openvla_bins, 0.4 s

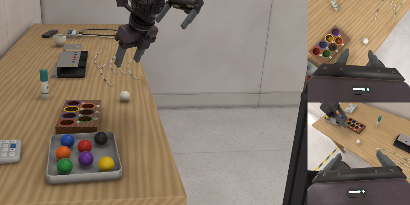R 60 -277 1334, -57 79 -24, -70 -31 64, 110. L -76 -125 1143, -31 66 68, 75 -27 60, 60. Camera 462, 3 -93 -36

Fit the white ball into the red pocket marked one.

128 128 129 128 128 128 255 122 146 194 108 115 115 138
